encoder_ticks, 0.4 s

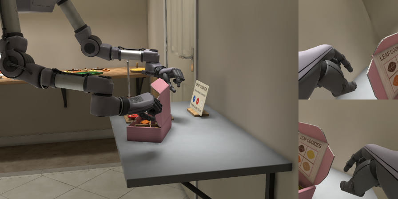R joints 4 14 78 98 -36 -73, 549 -200 918, 48 52 -71, 72 22 65, 12, tips 15 27 124, 22 65 125, 5 43 74, -11 40 66, -27 38 60. L joints 20 11 64 93 -51 -74, 607 154 952, 36 -61 -70, -65 37 -66, 12, tips 15 -27 125, 22 -65 125, 5 -43 74, -11 -40 66, -27 -38 59. Torso joints 623. Base. Camera 688 -1437 1247, -13 97 -21, 99 12 -3
2095,2209,2935,3159,1633,1212,12,15,27,124,22,65,125,5,43,74,-11,40,66,-27,38,60,2271,2168,2781,3101,1473,1205,12,15,-27,125,22,-65,125,5,-43,74,-11,-40,66,-27,-38,59,623,0,0,2048

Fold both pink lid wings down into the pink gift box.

2145,2195,2927,2966,1522,1053,12,15,28,124,22,65,125,5,44,74,-12,40,65,-27,38,60,2348,2158,2690,2976,1372,935,12,15,-27,125,22,-65,125,5,-43,74,-11,-41,65,-27,-37,59,623,0,0,2048
